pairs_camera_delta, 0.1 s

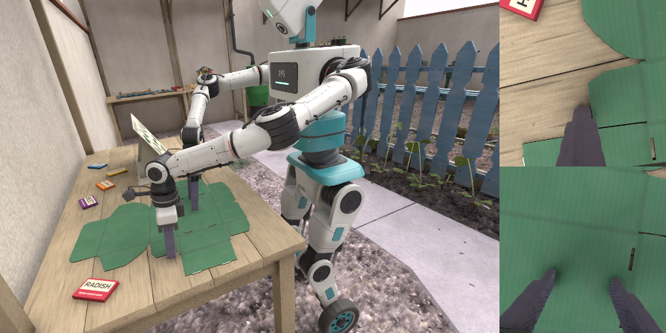R -217 133 966, -5 93 36, -35 -36 87, 75. L -224 247 717, -2 93 37, -34 -35 87, 0. Base. Camera 510, -8 -91 -40

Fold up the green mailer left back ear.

R: position x=+1 y=+17 z=+9 rotation rx=+0.6 ry=+0.0 rz=+0.2 grip=+1 | L: position x=-4 y=-4 z=+4 rotation rx=+0.1 ry=+0.1 rz=-0.1 grip=+1 | base forward=+0 left=+0 turn_left=+0.0
